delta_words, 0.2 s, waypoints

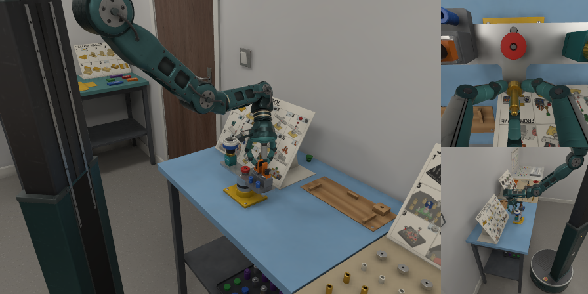R 133 572 1042, 0 100 0, -4 0 100, 26, tips 0 -21 151, 19 11 152, -18 11 152. Base. Camera 1529, -1 44 90, 100 2 0

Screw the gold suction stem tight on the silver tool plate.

R left 1 ccw 27 close 1t500501500i500500500m500500500 B500500500
